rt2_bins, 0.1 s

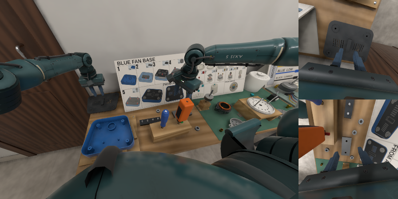R 391 -296 151, 0 0 -100, 97 26 0, 59. L 627 113 95, 0 0 -100, 13 99 0, 32. Base. Head -19 46. Camera 105 -27 502, 66 -23 -72, -33 -94 0

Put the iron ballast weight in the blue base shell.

0 126 122 118 128 128 115 119 128 128 128 128 128 128 182 128 128 128 128 128
